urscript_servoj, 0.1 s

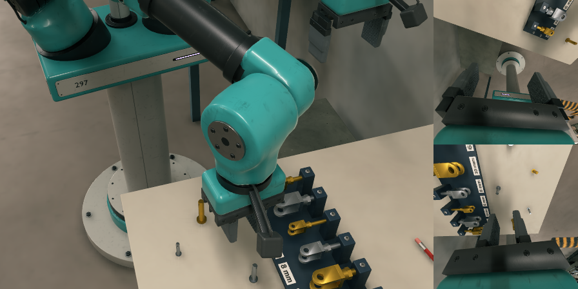R joints -19 63 51 -20 74 25, 800 -57 963, 0 0 -100, 0 -100 0, 28. L joints -14 30 92 -22 65 25, 634 211 1083, 0 0 -100, 0 -100 0, 94. Camera 1130 -248 1497, -64 30 -71, 42 91 0
servoj([-0.3242, 1.1057, 0.8850, -0.3442, 1.2875, 0.4449]) # right
rq_move(178) # right
servoj([-0.2495, 0.5162, 1.6126, -0.3757, 1.1294, 0.4305]) # left
rq_move(0) # left

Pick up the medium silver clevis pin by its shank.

servoj([-0.3168, 1.1899, 0.8052, -0.3468, 1.2689, 0.4401]) # right
servoj([-0.2494, 0.5163, 1.6122, -0.3749, 1.1300, 0.4300]) # left
